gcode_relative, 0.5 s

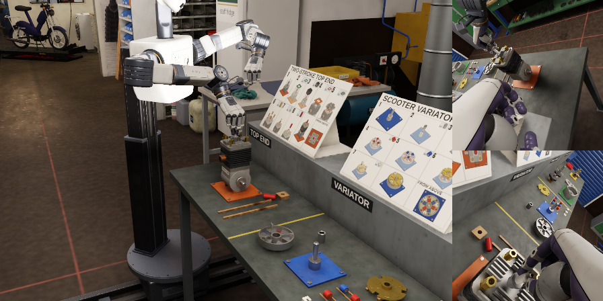R 512 -260 246, 0 1 -100, 88 -48 -1, 0, tips 5 43 121, 20 52 126, 6 45 63, -10 43 56, -22 42 51. L 397 151 322, -1 0 -100, -7 100 0, 15, tips 17 -26 106, 17 -68 107, 7 -43 74, -10 -40 66, -22 -40 59. Base. Camera 1151 -1700 787, -40 84 -36, 90 43 -1

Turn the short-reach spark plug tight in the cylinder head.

T1 G91 G1 X-0.2 Y0.2 Z0.4 A-0.4 B-0.2 C-60.2 S0.0
T2 G91 G1 X0.0 Y0.0 Z0.0 A0.0 B0.0 C0.0 S14.6
M100 (base) -0.2 -0.2 0.0
